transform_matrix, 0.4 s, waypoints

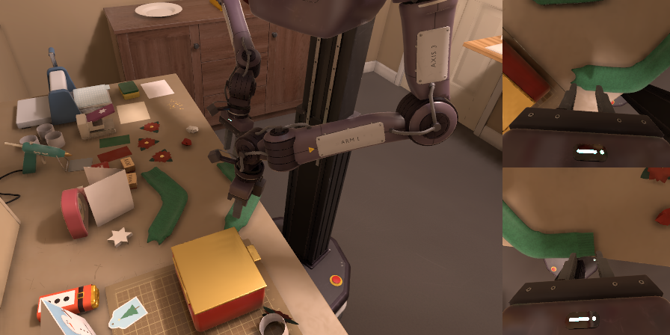R 128 -172 62, 19 -3 -98, -15 -99 0, 36. L 284 28 64, 6 -14 -99, -91 -41 0, 36. Base. Camera 748 505 747, -56 -53 -64, -70 71 2
right matrix: 0.971 -0.153 0.185 0.128 -0.150 -0.988 -0.028 -0.172 0.187 -0.001 -0.982 0.062; gripper: 0.036
left matrix: 0.402 -0.913 0.064 0.284 -0.902 -0.407 -0.140 0.028 0.154 -0.001 -0.988 0.064; gripper: 0.036
base: 0.000 0.000 0.000

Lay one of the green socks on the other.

right matrix: 0.975 -0.120 0.185 0.141 -0.118 -0.993 -0.022 -0.172 0.186 0.000 -0.983 0.018
left matrix: 0.402 -0.913 0.064 0.293 -0.902 -0.408 -0.140 0.024 0.154 -0.002 -0.988 0.018
